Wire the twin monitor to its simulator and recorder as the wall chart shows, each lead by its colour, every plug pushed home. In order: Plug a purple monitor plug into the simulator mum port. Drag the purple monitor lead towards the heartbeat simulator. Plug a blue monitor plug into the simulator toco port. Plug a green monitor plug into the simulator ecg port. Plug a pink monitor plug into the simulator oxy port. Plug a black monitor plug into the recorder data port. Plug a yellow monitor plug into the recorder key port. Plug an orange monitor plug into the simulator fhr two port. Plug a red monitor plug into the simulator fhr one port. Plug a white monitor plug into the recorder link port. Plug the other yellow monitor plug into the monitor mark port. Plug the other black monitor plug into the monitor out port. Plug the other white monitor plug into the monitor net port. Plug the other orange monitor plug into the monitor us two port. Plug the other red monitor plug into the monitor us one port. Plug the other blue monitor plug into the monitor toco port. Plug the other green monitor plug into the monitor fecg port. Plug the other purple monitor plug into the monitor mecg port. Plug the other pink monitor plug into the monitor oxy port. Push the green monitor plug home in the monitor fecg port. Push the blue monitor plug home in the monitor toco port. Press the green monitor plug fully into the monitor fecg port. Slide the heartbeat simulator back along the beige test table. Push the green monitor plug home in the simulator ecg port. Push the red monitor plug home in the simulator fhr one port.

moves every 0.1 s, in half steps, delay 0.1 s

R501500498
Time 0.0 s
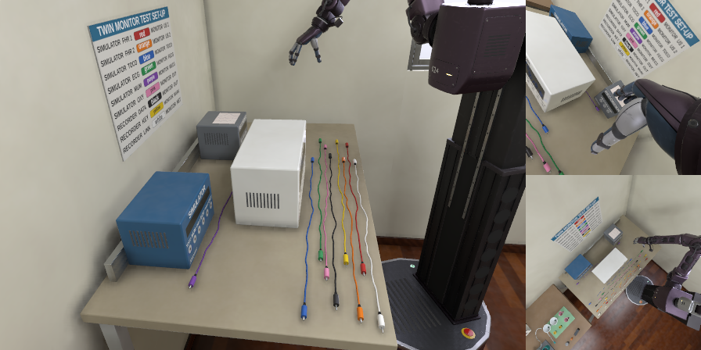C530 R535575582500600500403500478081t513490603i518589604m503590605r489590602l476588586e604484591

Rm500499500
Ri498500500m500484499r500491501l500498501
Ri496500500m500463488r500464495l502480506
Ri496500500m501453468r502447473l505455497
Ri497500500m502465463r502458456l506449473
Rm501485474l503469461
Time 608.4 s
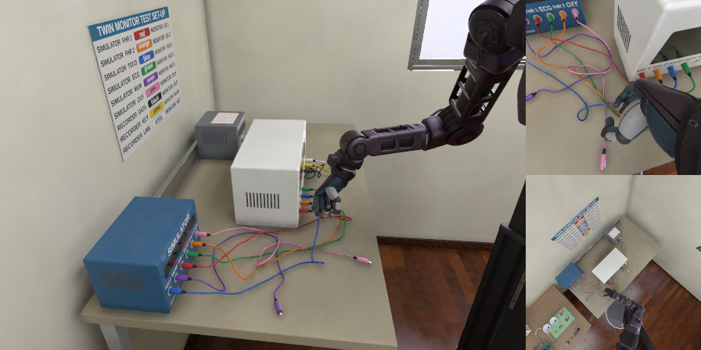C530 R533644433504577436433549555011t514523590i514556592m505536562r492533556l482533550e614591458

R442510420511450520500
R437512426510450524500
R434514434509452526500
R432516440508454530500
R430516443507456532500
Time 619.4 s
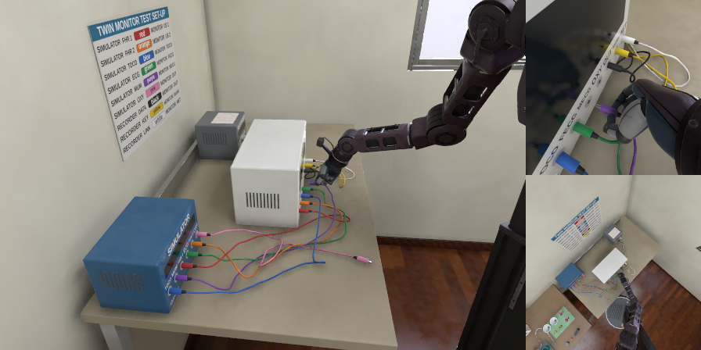C530 R536659502445577468511544589002t515528590i515547591m506538552r492536547l482535542e610590459

R491498499499502492500t501508496
R486498500499504484500t501509496m500500501
R484498501499504487500
R487498501
R488498499
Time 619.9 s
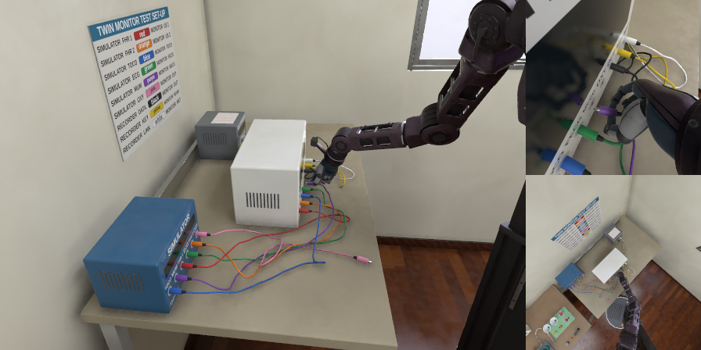C530 R533659503451581469516544589002t513528590i519547592m506538553r492536547l482535542e605590460

R491498499
R493498500
R491496499t503509496i498492494
R490496497t504511495i499490493
R490496497t505513494i501488492
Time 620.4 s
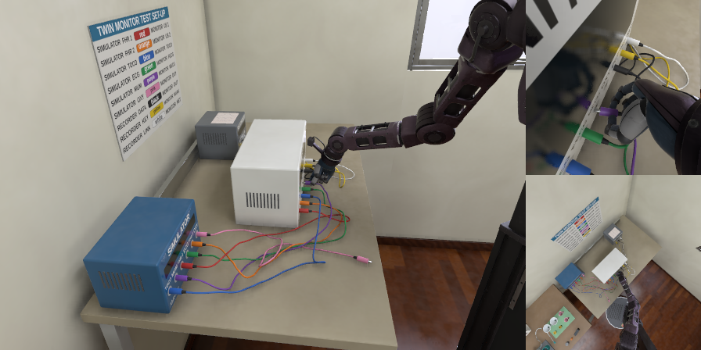C530 R532659503451581469516544589002t512528590i515547591m506538553r492536547l482535542e604590461

Rt506515492i503487491
Rt506517491i503485490
Rt507519489i504484489
R492498497i504483489
hold
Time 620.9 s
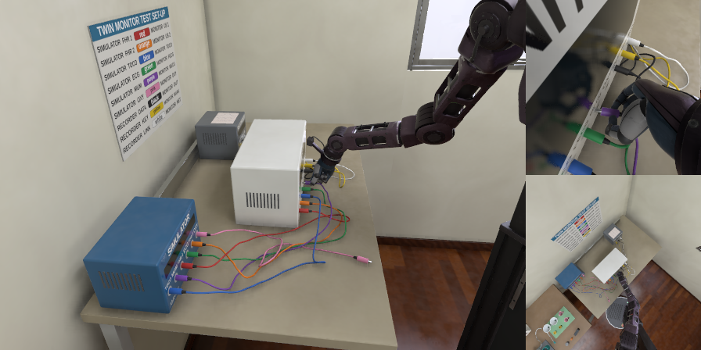C530 R532659503451581469516544589002t511528589i516547590m506538553r492536547l482535542e603590461

R500498497t507519489i504484489
R507500497
R512500496
R516500494t506518490i504485490
R518500496t504513494i502489494m500500499
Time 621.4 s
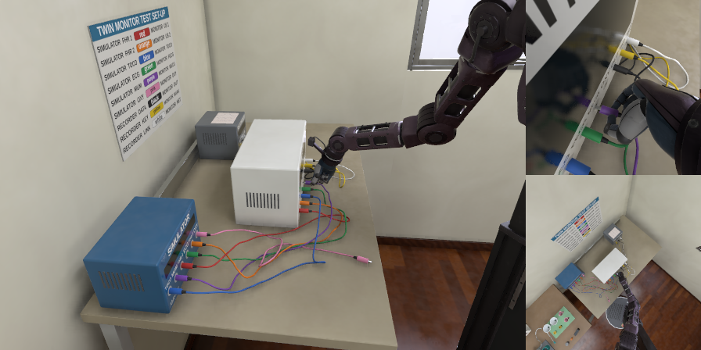C530 R533659503451581469516543589002t514528590i516547591m506538553r492536547l482535542e606590460

R515500496t502509496i501493496r500500499
R510500497
hold
R500498497m500500501
hold
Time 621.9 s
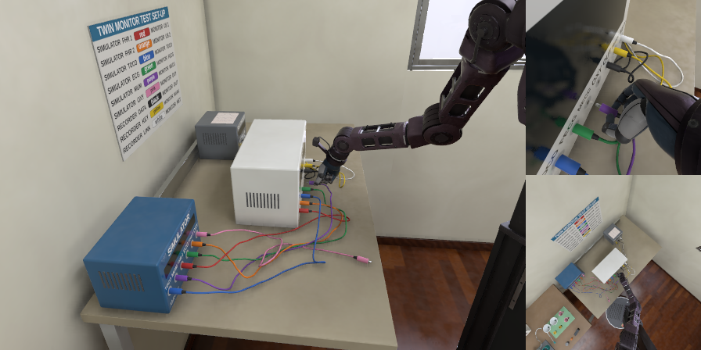C530 R536659502451581469516544589003t516527590i515547591m506538552r492536546l482535542e608590460

hold
R494498498498494499500
R488498499500488497500
R484500501500490497500
R487500501
R488498499
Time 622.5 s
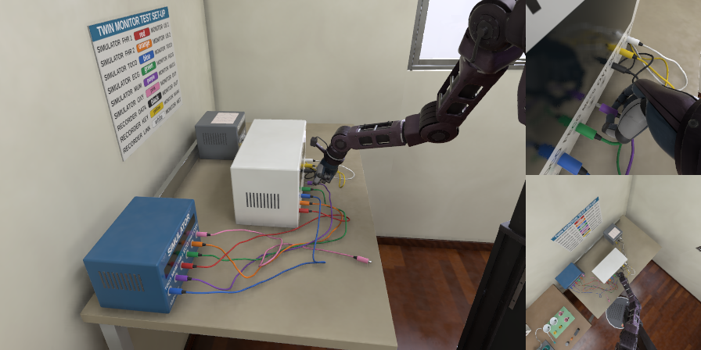C530 R534659503454582466511544589003t516527590i515547591m506538553r492536546l482535542e605589462

R491498499
R491498499
R491496499
R491496499t500510496i502491495r500500501
R490496497t501512494i503489493
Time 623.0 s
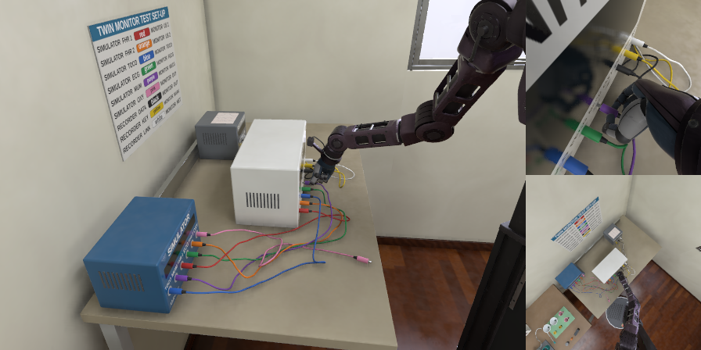C530 R532659503454582466512544589003t515528590i515548591m506538553r492536546l482535542e603589462

Rt501514493i503487492
Rt502516492i503485490
Rt503517491i504484489
Rt503519489i504482487
R493498495500500503500
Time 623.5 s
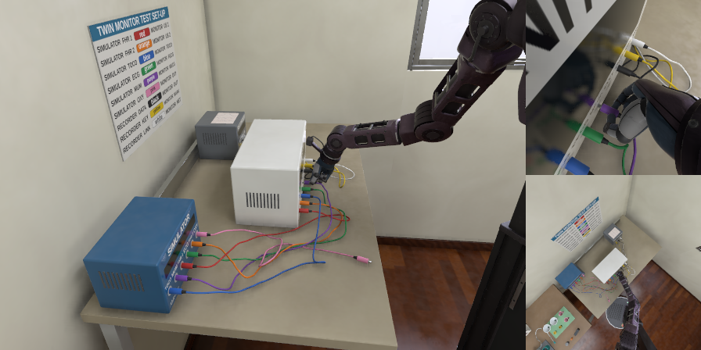C530 R532659503454582466512544589002t515529589i516547591m506538553r492536547l482535542e603589462

R492496494504500512500
R491494496504498522500
R488494496505498528500
R486494495504500525500
R486494495503500510500
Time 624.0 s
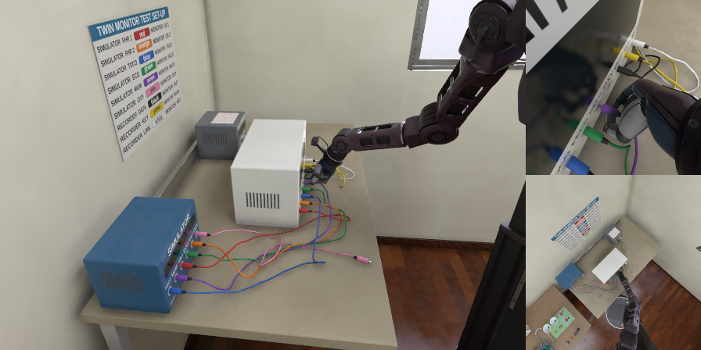C530 R531658503443575467505543590001t515529589i515548591m506538553r492536547l482535542e607590459

R486492495497500493500t502517490
R486494495484498491500
R488496496470498501500
R487496498464498506500
R487494498463500508500
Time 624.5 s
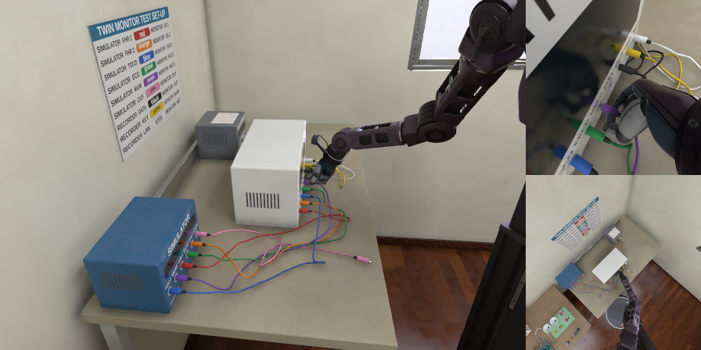C530 R531659502443570457506556583001t515529589i515548591m506538553r492536547l482535542e603588464

R487494498463500508500
R484494498467500506500
R484492498493498503500
R484492498520498499500
R482492497535498495500
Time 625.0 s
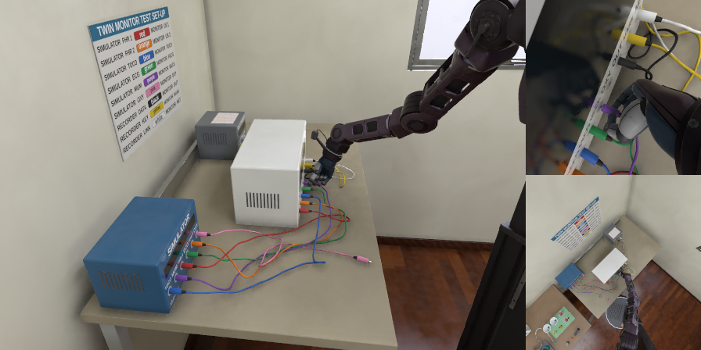C530 R530658502442559444504571570001t514529589i515548591m506538553r492536547l482535542e598585466

R483492496538500495500e527508492
R483492496540500496500e524510490
R486492495538500498500
R488494496526500499500
R492496497
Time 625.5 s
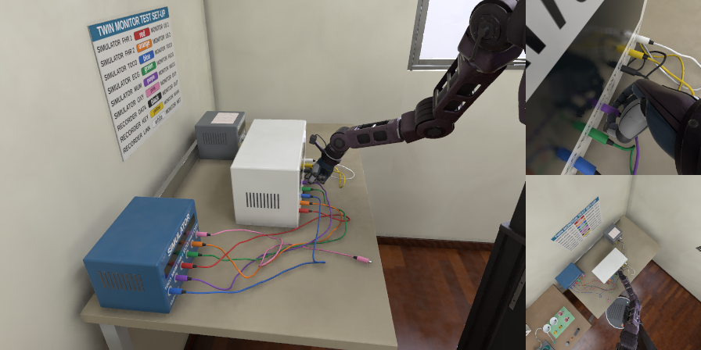C530 R530658503445576466507545589001t515530589i515548592m506538553r492536547l482535542e605588463

R495498497t501516491i504481485
R498498499
R498498499502498501500
hold
hold
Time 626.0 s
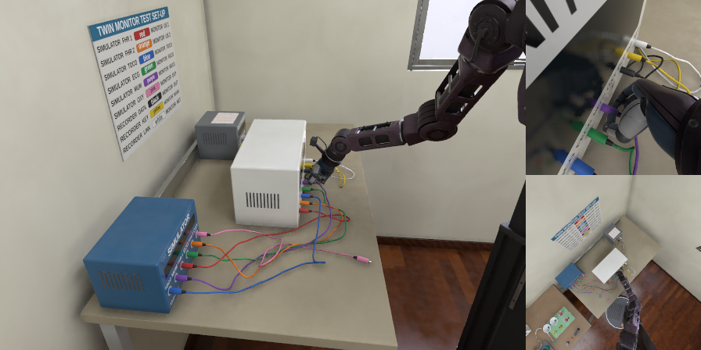C530 R530659503445577467507544590001t516529589i516548591m506538553r492536547l482535542e606588463

R498496496t500513494i503485489
Rt500505498i501494497
Rt500499500i500501500
R501496496t500497500i500503500
R502486497t500495500i500504500
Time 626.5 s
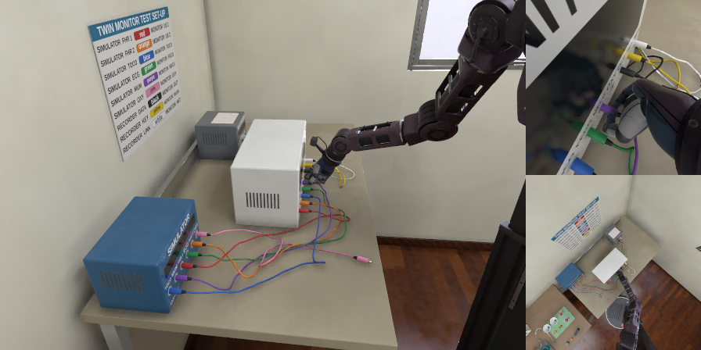C530 R530658503445577467506543590004t516528590i515550592m506538553r492536547l482535542e606588463

R508474496
R525464493t500499500i500501499
R544462490
R555464488i500501499m500499503r500499502l500499502
R551472490t499500500i499501500m500500505r500498503l500499503
